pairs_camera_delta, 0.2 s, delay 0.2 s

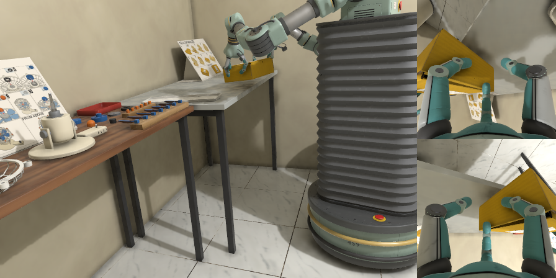R 300 -426 1818, -35 91 21, -49 2 -87, 61, tips 0 -39 146, 33 20 147, -33 20 147. L 120 -334 1586, 2 73 69, -62 55 -56, 61, tips 0 38 147, 33 -20 147, -34 -20 147. Base. Camera 1029, -10 -95 -30

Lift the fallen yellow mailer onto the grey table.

R: position x=-9 y=+2 z=-11 rotation rx=-0.5 ry=+0.5 rz=+1.1 grip=+15 thumb thumb_x=+0 thumb_y=+0 thumb_z=+0 index index_x=+0 index_y=+22 index_z=-2 middle middle_x=-1 middle_y=+13 middle_z=+0 | L: position x=+7 y=-6 z=+10 rotation rx=+0.9 ry=-0.8 rz=-0.5 grip=+15 thumb thumb_x=+0 thumb_y=+0 thumb_z=+0 index index_x=-1 index_y=-22 index_z=-2 middle middle_x=+0 middle_y=-12 middle_z=+0
